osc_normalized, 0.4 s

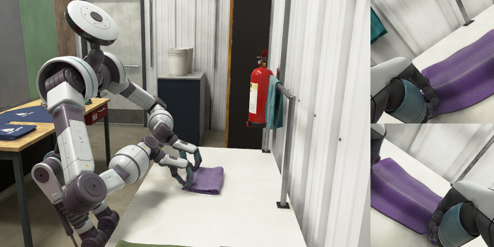R 531 -57 821, 27 1 -96, 96 2 27, 0, tips 21 59 149, 26 70 154, 6 63 151. L 546 140 820, 25 1 -97, -97 -1 -25, 0, tips 22 -59 149, 31 -68 154, 6 -63 152. Base. Camera 739 -1475 1502, -14 96 -26, 99 15 0

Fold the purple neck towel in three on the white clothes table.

[0.020, -0.003, 0.093, 0.000, 0.056, 0.000, 0.52, -0.020, -0.281, 0.084, 0.008, 0.238, 0.058, -0.003, 0.158, 0.027, 0.018, -0.002, 0.090, 0.000, 0.047, 0.000, 0.52, -0.023, 0.301, 0.088, 0.016, -0.221, 0.057, -0.003, -0.156, 0.027, 0.000, 0.000, 0.000]
